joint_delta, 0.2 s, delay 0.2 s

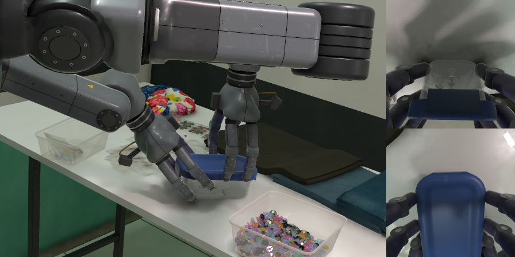R joints 24 90 -39 91 -90 75 -7, 511 -543 74, 0 1 -100, -99 -14 0, 91, tips 22 -55 176, 22 55 176, -22 55 176, -22 -54 176. L joints 74 -15 -109 72 66 -30 -71, 499 -471 31, 10 -67 -74, 99 14 0, 60, tips 23 42 175, 22 -37 175, -22 -43 176, -22 48 176. Torso joints 542. Camera -743 -306 626, 93 -11 -36, -8 -99 10

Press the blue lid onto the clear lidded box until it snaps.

R499497499500496499501485t500529496i500457492m500457492r500544491 L497502499500495506501508t500505500i500495500m500495500r500505500
